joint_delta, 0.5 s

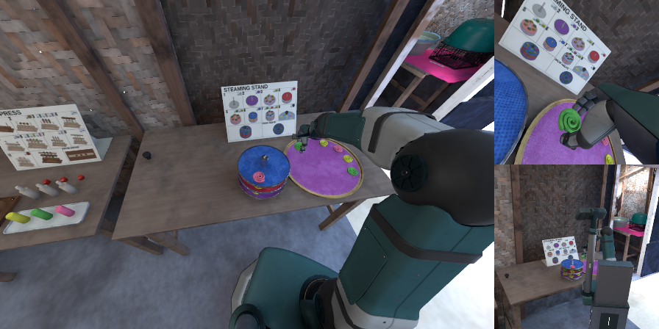R joints -19 17 110 16 0, 578 196 173, 0 0 -100, 94 33 0, 49, tips 14 14 125, 21 78 126, 4 77 125. Torso joints 565. Base. Head 24 53. Camera 8 204 708, 55 25 -80, 41 -91 0

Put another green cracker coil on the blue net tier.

R401351643511502485t500511499i499493499m500496499 B500500500
